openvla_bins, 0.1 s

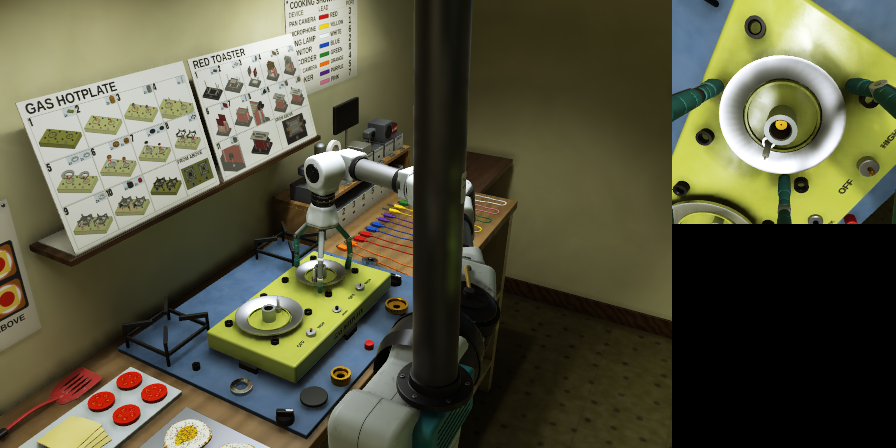R -38 127 1621, -3 88 47, 85 27 -45, 142, tips 0 -77 200, 67 39 200, -67 39 200. Base. Camera 914, -1 -90 -44

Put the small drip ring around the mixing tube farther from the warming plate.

137 120 120 127 137 134 204 128 128 128 128 128 128 128 128 128 128 128 128
